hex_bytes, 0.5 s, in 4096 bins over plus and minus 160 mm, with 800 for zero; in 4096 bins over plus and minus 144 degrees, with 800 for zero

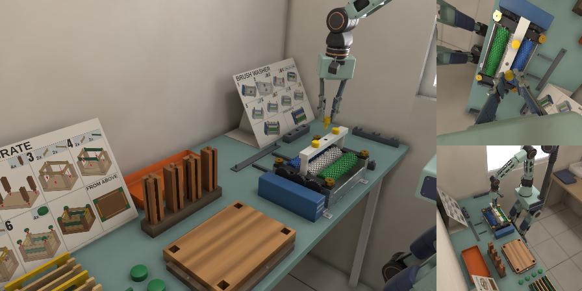R 339 419 1045, -1 100 1, -100 -1 9, 22. Base. Camera 654, 0 45 89, 100 0 0

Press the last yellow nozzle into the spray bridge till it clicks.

8817F59318007FE7FFFDC800800800
